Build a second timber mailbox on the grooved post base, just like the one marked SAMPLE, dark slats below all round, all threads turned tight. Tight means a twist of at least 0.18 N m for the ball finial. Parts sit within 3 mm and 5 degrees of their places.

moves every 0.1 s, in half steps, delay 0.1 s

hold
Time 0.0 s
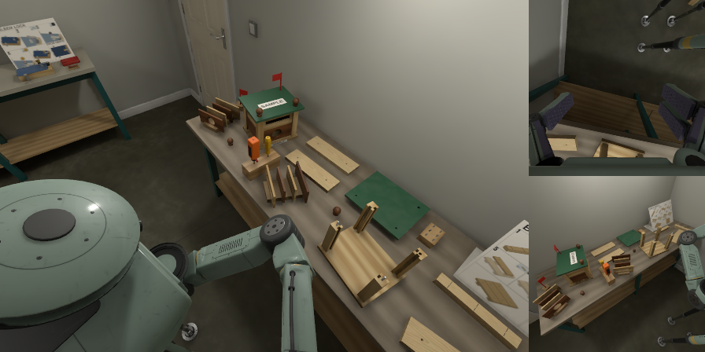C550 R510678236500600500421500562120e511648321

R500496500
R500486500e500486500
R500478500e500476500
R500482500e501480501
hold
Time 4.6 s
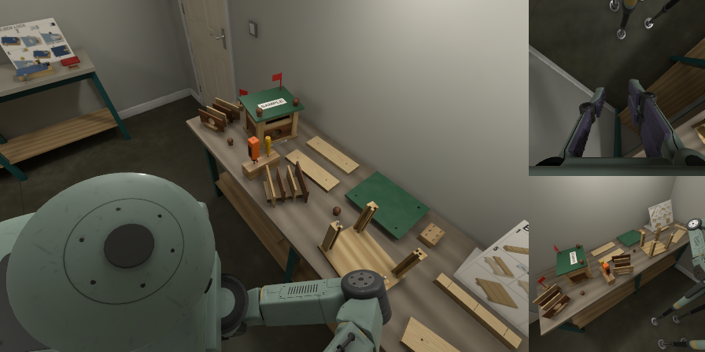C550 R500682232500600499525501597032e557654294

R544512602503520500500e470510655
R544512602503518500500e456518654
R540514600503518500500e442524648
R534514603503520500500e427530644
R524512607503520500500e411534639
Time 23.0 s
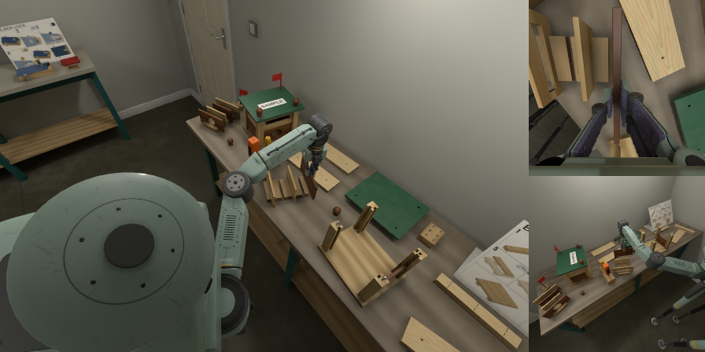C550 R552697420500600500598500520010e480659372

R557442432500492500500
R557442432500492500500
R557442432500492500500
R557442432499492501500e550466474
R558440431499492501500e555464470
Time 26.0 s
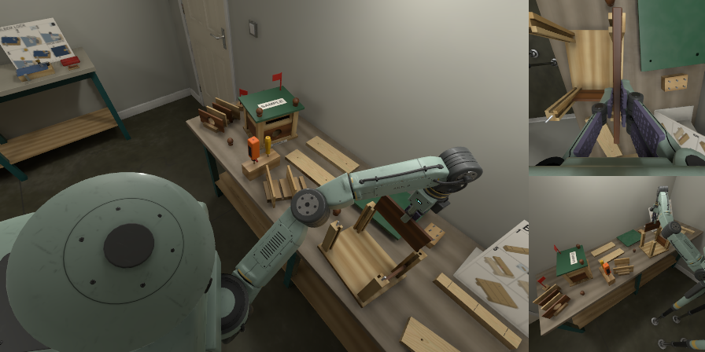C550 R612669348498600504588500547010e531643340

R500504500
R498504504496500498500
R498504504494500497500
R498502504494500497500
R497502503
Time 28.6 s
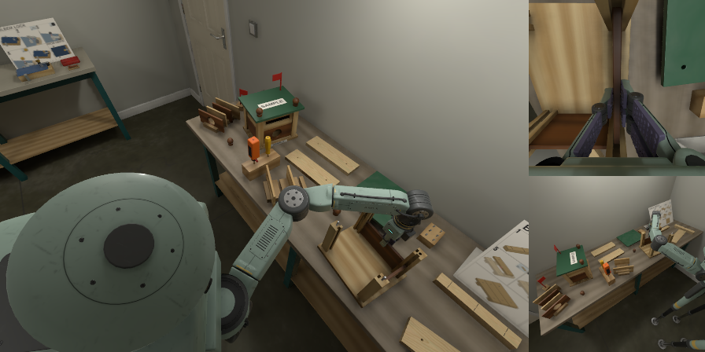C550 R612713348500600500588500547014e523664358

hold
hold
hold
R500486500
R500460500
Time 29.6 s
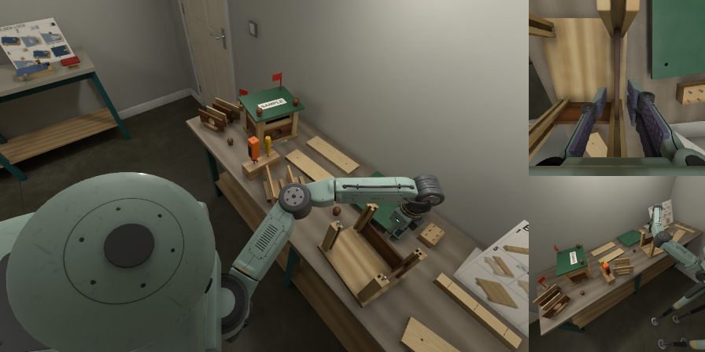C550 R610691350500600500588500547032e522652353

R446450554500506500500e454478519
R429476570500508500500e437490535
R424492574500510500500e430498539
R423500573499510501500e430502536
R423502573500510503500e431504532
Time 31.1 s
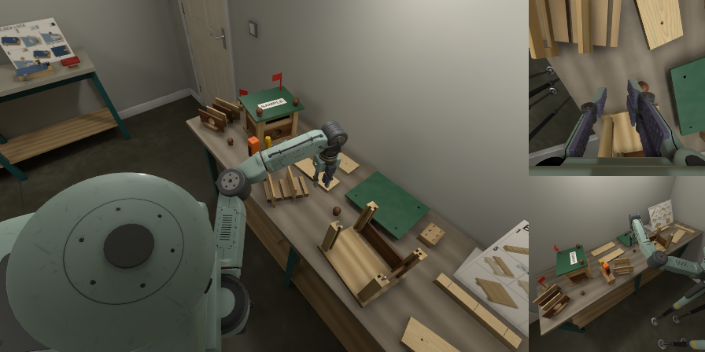C550 R552694406500600500597500524032e471660372

R429540567500508500500e459522506
R429540567500508500500
R440538556500508500500
R459532541
R478522523501502501500
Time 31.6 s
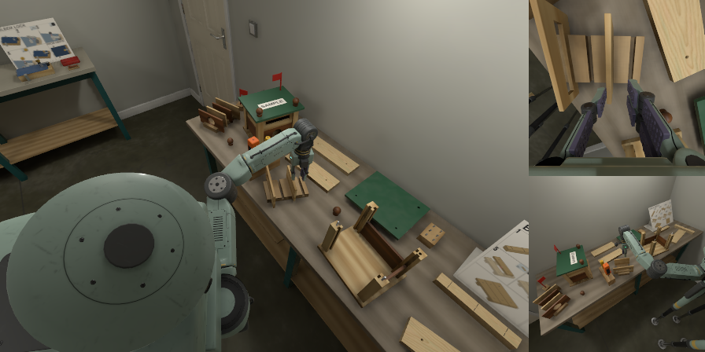C550 R534705423501600499599500517032e462667373

R491510508
hold
hold
hold
R499516499
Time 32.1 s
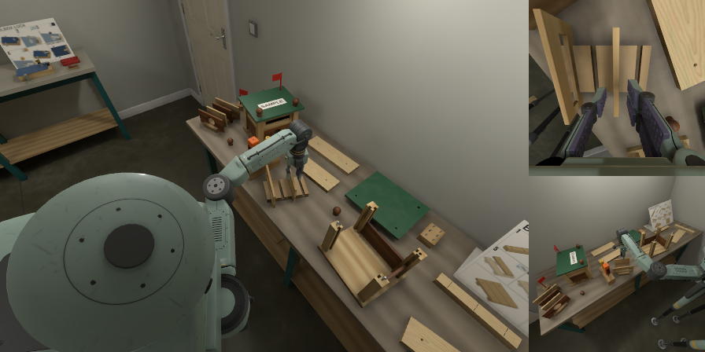C550 R532707425500600500599500516032e461667374

R497534497
R499540499e490514501
R501534499
R500520500
R500506500
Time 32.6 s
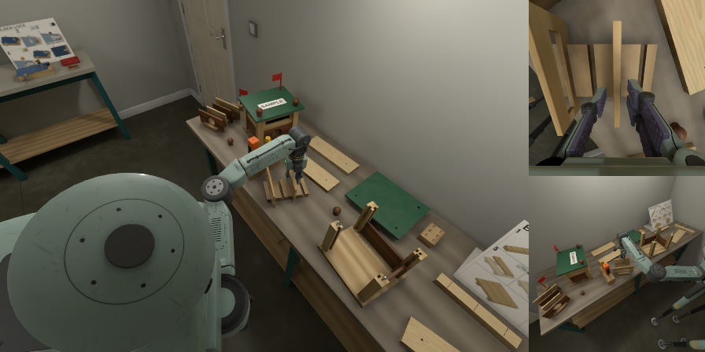C550 R532715425500600500599500516032e459671374

hold
R500500500500500500477
R500500500
hold
hold
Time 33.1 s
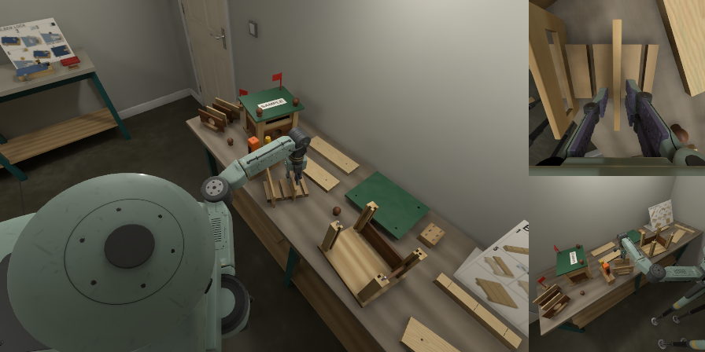C550 R532716425500600500599500516019e459671374

hold
hold
R500500500500500500497
hold
hold
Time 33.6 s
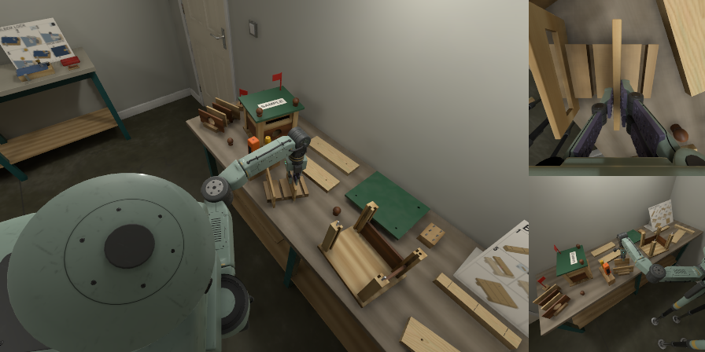C550 R532716425500600500599500516010e459671374

hold
R500496500
R500476500
R503452497500502500500
R518434478500508500500
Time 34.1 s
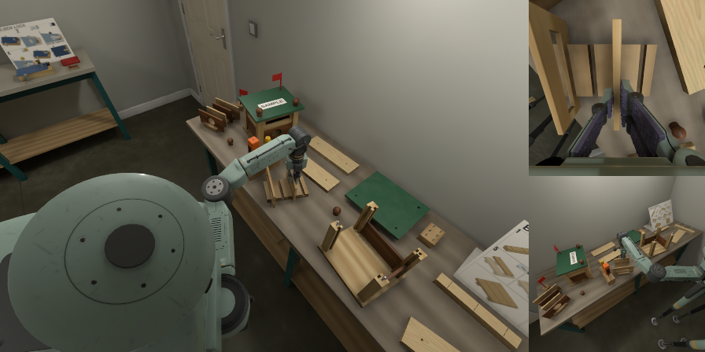C550 R532711425500600500599500516010e460669374

R532428456500514500500e516460493
R544434442500520500500e520460492
R548438435500522500500e524466494
R553440431500524500500e530470494
R550442433500524500500e533470494
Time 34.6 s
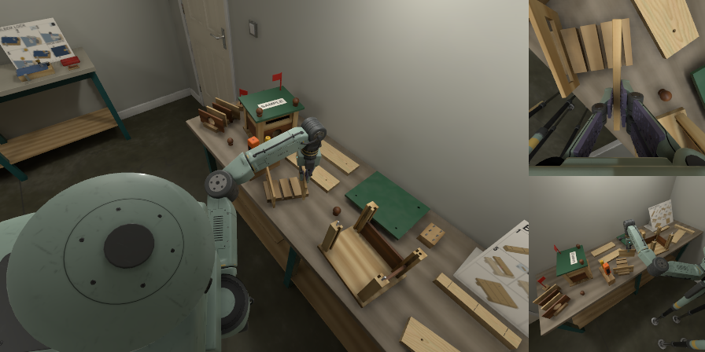C550 R544692409500600500600500498010e466659372

R553442431500524500500e538470491
R551440429499524501500e541468488
R551442432499524501500e543470487
R554440432500524500500e550470486
R554442432500522500500e553470483
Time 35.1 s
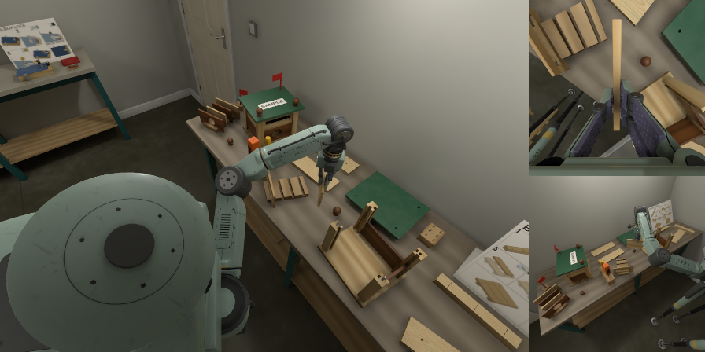C550 R558676390500600500597501474010e478650369

R553446434499522499500e551472482
R559452428499526499500e557474479
R560466427500526500500e560480479
R562478422500526500500e559486480
R562490417500528500500e559492480
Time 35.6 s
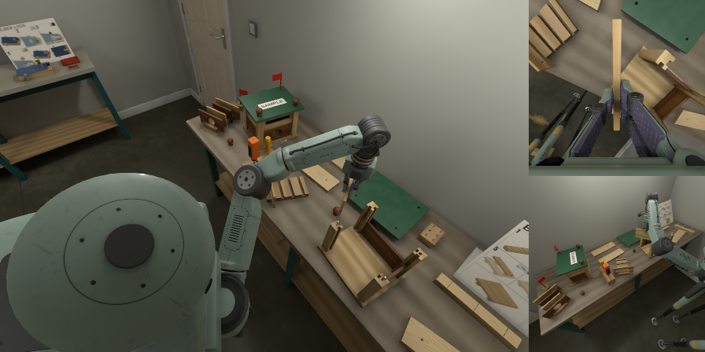C550 R574665370500600500588500452010e494644363

R559496414500528500500e557496479
R558498415500528500500e556498477
R559500414499528499500e557498473
R559500417499528499500e559498469
R559500417500530500500e563498465
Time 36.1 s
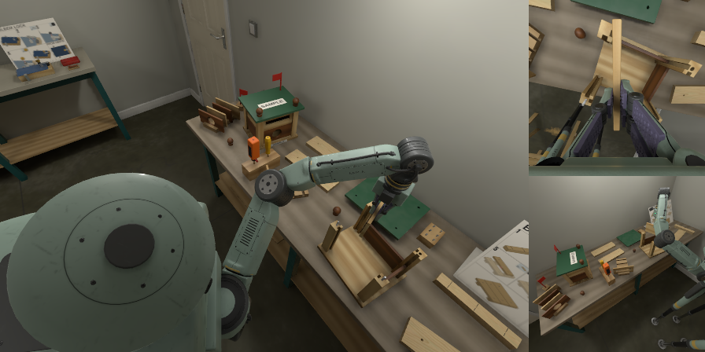C550 R591665346500600500572500430010e510643356

R560500415500528500500e565498461
R562500417499528499500e565500455
R558500415499528499500e562502452
R535500415501524499500e542500463
R506500420501520499500e520498481
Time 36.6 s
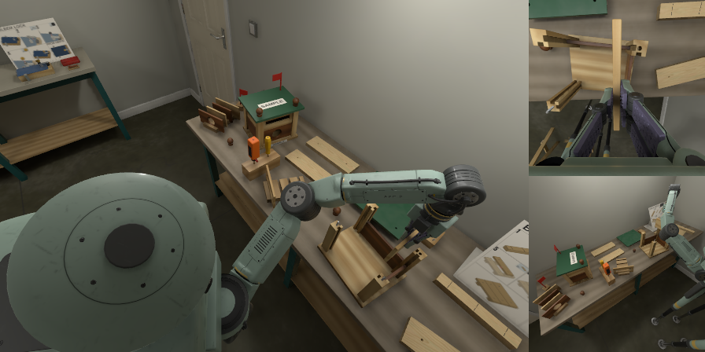C550 R605665323499600500551501414010e527643344

R483504447499512499500e497500503
R474510472
R480508491
hold
R500500500
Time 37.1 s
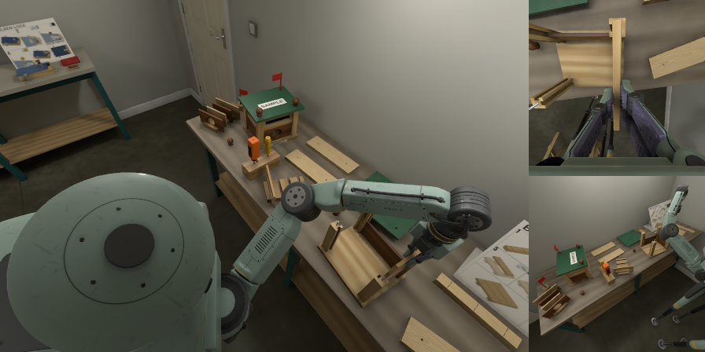C550 R601666315500600500547500412010e525643346

hold
hold
R500502500501498499500
R500504497504498496500
R500506497504500493500
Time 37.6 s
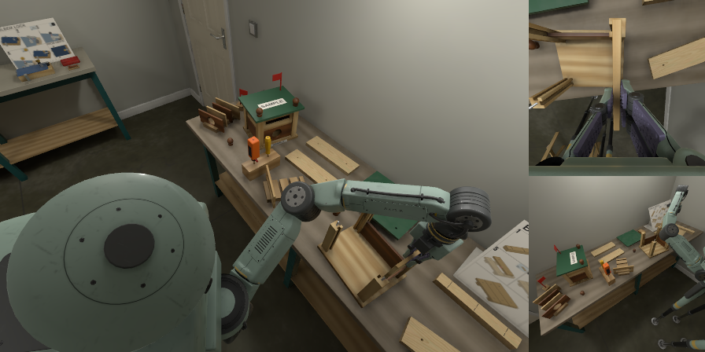C550 R601667315501600501548500412010e525643346

R497506497503500494500
R496508498502500496500
R496510498
hold
R499504499
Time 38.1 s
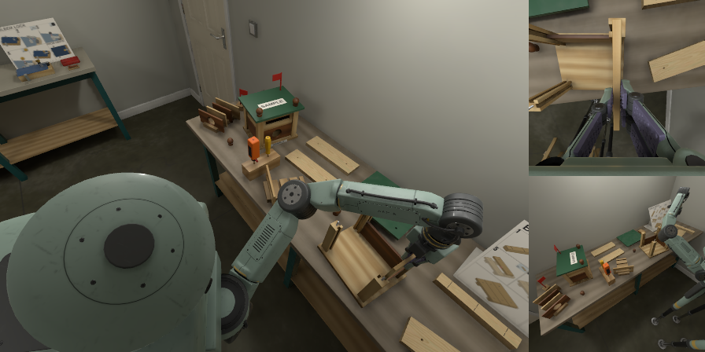C550 R600669314504600503547500412010e523644348

R500504500498500504500
R504504502497500506500
R506504503497500506500
R504504502497500506500
hold
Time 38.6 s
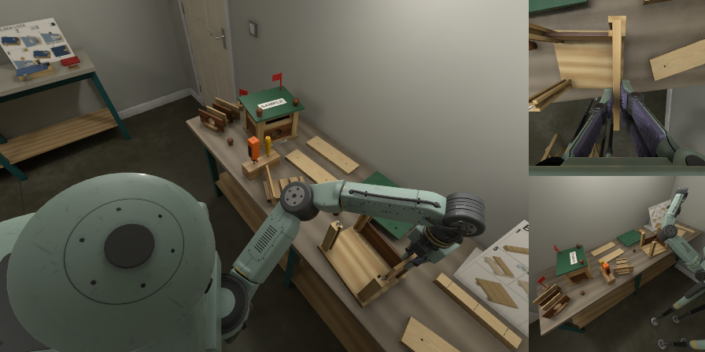C550 R601670315500600500547500412010e525645347

R501500501
hold
hold
R500518500e497504506
R500538500e495512513
R500558500e498524518
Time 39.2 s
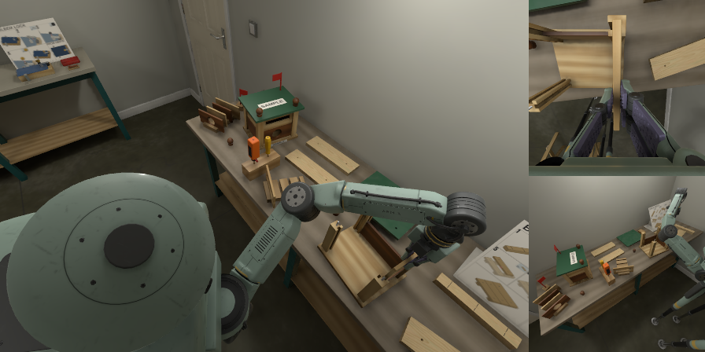C550 R601673315500600500547500412010e525647348

R501570501e497532523
R501564501e497530520
R500550500e497522514
R499536501
R499522501
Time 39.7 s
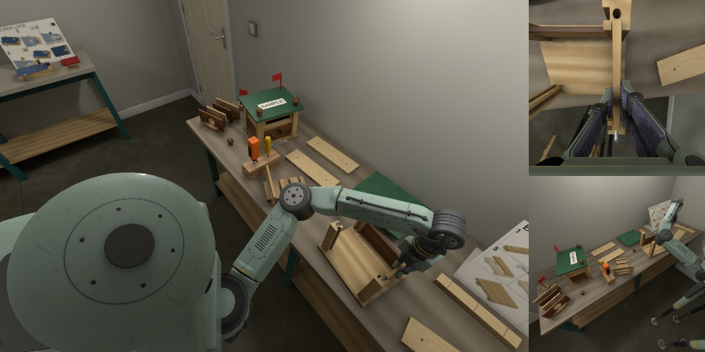C550 R602689315500600500547500412010e524654353

R500510500
hold
hold
R500502500500500500522
hold
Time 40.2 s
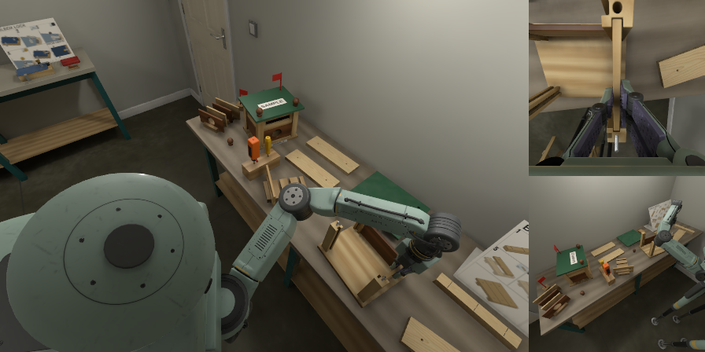C550 R602691315500600500547500412011e524655354

hold
hold
hold
hold
R500486500
